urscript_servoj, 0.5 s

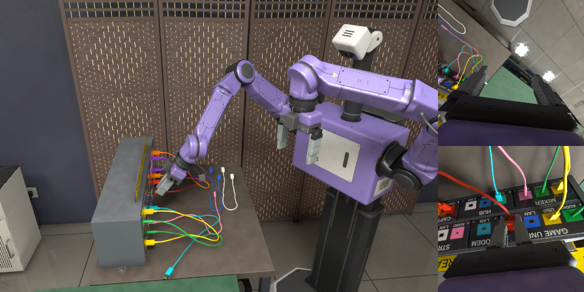R joints 140 22 17 97 -75 -46 102, 640 -314 153, 53 -31 -79, 50 87 0, 20. L joints 151 23 65 88 5 -120 97, 418 76 409, 0 0 -100, 0 100 0, 94. Torso joints 750. Camera 1051 575 821, -53 -71 -46, -81 59 1
servoj([2.4353, 0.3873, 0.3039, 1.6875, -1.3044, -0.8099, 1.7868]) # right
rq_move(202) # right
servoj([2.6308, 0.4066, 1.1294, 1.5390, 0.0800, -2.0993, 1.6859]) # left
rq_move(0) # left
set_torso([0.750])

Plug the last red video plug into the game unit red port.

servoj([2.4088, 0.3883, 0.3027, 1.6594, -1.3145, -0.7928, 1.7746]) # right
rq_move(255) # right
servoj([2.6291, 0.4049, 1.1293, 1.5366, 0.0803, -2.0995, 1.6854]) # left
